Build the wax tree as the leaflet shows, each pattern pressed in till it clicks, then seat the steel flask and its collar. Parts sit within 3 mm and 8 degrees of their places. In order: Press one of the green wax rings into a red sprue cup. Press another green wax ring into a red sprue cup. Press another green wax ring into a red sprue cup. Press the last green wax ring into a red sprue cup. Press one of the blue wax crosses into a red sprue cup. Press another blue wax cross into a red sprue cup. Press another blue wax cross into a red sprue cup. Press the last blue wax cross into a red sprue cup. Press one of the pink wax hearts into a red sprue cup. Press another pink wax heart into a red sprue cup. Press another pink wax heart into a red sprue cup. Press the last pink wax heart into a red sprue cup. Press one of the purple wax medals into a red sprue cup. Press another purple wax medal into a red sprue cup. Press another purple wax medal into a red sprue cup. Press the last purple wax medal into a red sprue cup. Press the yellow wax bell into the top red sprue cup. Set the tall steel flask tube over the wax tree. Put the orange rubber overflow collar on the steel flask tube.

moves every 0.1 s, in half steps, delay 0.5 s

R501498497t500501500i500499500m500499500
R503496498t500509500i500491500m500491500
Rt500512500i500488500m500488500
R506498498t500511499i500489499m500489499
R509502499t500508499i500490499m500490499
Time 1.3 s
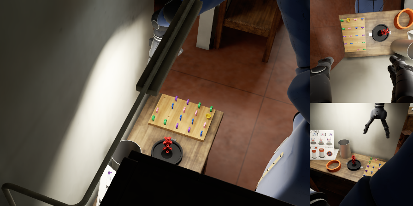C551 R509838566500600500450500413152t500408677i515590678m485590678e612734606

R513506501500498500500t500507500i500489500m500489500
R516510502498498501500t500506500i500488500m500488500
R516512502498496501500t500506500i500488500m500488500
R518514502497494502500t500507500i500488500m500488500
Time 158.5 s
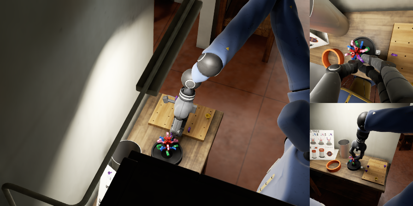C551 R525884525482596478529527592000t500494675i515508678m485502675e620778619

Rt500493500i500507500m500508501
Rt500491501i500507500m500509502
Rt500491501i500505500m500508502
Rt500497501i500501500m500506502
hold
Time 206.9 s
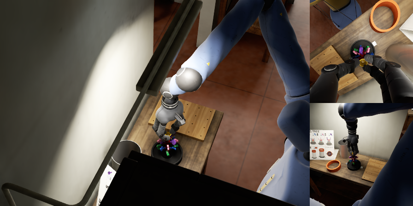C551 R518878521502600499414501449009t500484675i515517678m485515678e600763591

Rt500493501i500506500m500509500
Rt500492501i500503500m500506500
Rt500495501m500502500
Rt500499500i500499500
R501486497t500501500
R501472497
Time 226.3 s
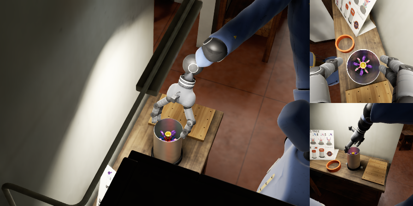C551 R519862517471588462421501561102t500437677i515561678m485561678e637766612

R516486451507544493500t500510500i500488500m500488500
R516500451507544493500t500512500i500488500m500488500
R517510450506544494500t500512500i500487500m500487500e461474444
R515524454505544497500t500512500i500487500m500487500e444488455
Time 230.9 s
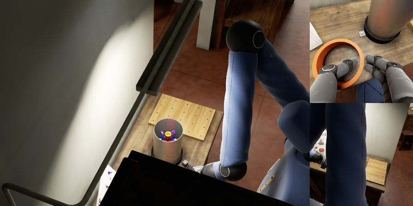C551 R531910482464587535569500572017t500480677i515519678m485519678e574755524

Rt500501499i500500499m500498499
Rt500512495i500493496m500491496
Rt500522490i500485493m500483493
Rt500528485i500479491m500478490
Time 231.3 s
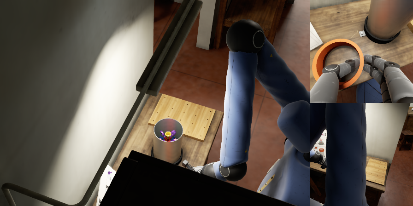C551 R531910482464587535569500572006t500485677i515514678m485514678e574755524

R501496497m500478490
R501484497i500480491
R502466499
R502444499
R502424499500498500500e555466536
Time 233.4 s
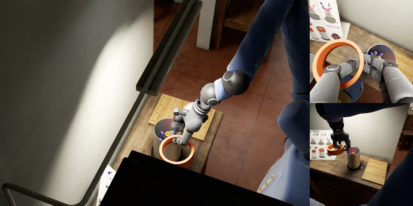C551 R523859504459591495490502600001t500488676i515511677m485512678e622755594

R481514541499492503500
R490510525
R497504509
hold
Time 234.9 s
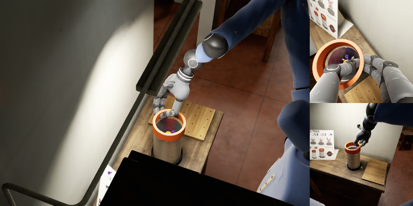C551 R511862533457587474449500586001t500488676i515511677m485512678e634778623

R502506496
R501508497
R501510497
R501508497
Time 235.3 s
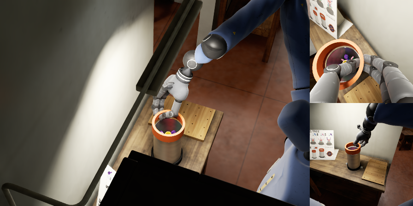C551 R510864533457587474449500586001t500488676i515511677m485512678e633778623

R501508497
R501508497
R501508497
R501506497
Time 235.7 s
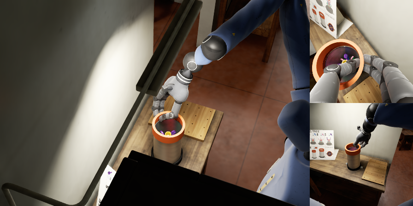C551 R510866533457587474449500586001t500488676i515511677m485512678e632779624

R501504497
R501502497
R501500497
hold
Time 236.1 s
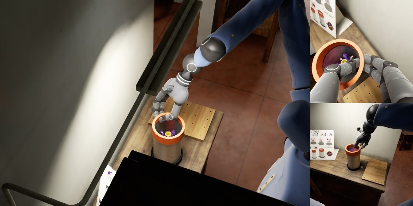C551 R510868533457587474449500586001t500488676i515511677m485512678e631780624

hold
R501500497t500514494i500490496m500489496
Rt500501500i500499500m500499500
Rt500498500i500501500m500501500
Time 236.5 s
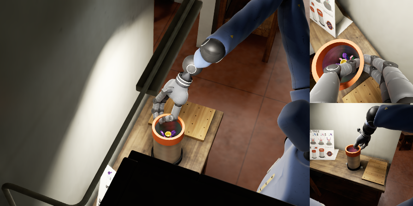C551 R510870533457587474449500586001t500488676i515511677m485512678e631781625

Rt500497500i500503500m500503500
Rt500497499i500504499m500504499
Rt500492500i500508500m500508500
Rt500492500
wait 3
R501490497e508498502
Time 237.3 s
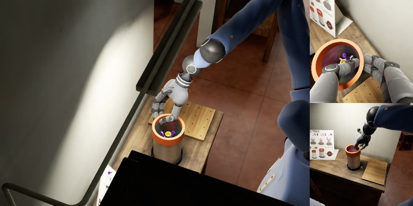C551 R510870533457587474449500586009t500484676i515515677m485516678e631781625

R501476497i500501500e513492498
R502458496e518488495
R502442496e520486494
R506436494e523484492
R512440492e526484492
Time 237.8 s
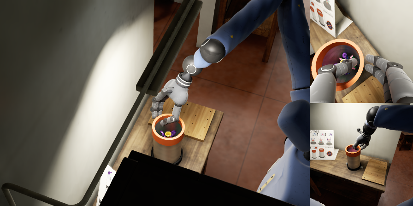C551 R510870533457587474449500586022t500477676i515521678m485522678e631781625

R523452487
R537460483
R548470478
R557474474
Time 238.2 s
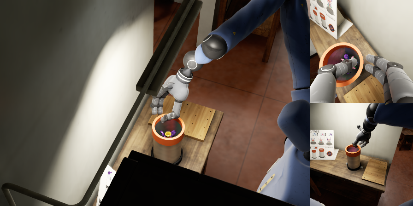C551 R510862533457587474449500586023t500477676i515522678m485522678e634778623

R554480476e540498502
R540488481e533498502
R523492487
hold
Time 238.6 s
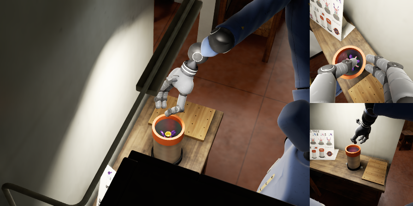C551 R515852531457587474449500586023t500477676i515522678m485522678e640775621

hold
hold
hold
hold
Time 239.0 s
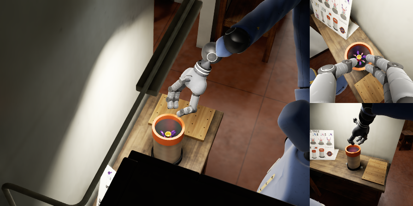C551 R526848527457586474449500586023t500477676i515522678m485522678e647773621

R509490492t500491500i500509500m500509500
R519484490t500482500i500517500m500517500
R529476486t500476500i500524500m500524500
R537472483t500479500i500522500m500522500
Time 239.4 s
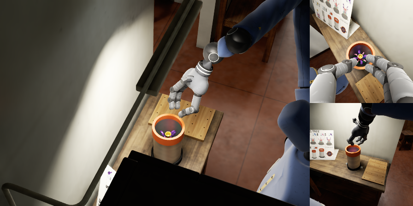C551 R526848526457587474449500586023t500477676i515522678m485522678e648773621

R542468480
R542466480i500507500e538496499
R540466481
R537470483e521508510
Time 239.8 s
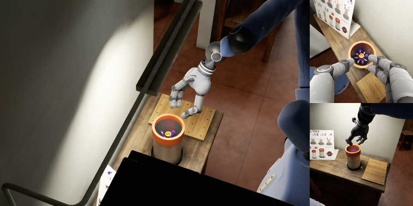C551 R529845525457587474449500586045t500465676i515532678m485532678e649773621

R527478487e505516516
R516488492e498518516
R507492493e498512511
hold
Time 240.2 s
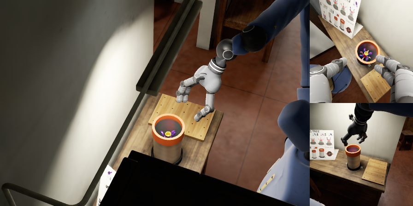C551 R538839522457587474449500586079t500449676i515550678m485550678e656771620

hold
hold
hold
hold
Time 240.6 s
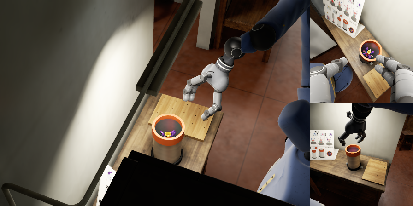C551 R543835520457587474449500586079t500448676i515550678m485550678e658773621

R502498496
hold
hold
hold
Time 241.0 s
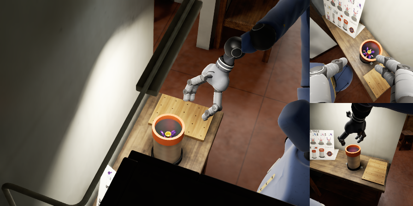C551 R543835520457587474449500586079t500448676i515550678m485550678e657773621

hold
hold
hold
hold
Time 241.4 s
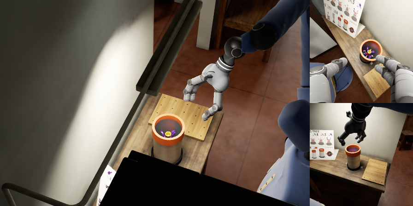C551 R543835520457587474449500586079t500448676i515550678m485550678e657773621

done
